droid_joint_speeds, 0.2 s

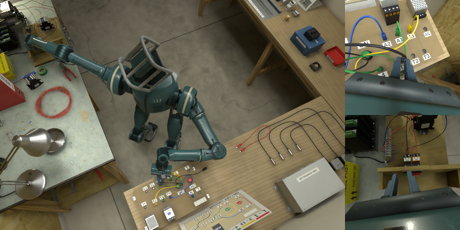R joints -13 127 -98 58 2 41 -147, -36 -871 191, -32 -46 -83, -82 57 0, 26. L joints 72 52 -74 122 -132 91 -101, 493 216 83, 55 12 -82, 22 -98 0, 11. Torso joints 319. Base. Camera 665 339 1532, -37 -13 -92, -35 94 1

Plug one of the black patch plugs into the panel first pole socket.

[0.00, 0.00, 0.00, 0.00, 0.00, 0.00, 0.00, 0.77, -0.05, 0.01, -0.03, -0.02, -0.06, -0.06, 0.00, 1.00, 0.000, 0.000, 0.000, 0.00]
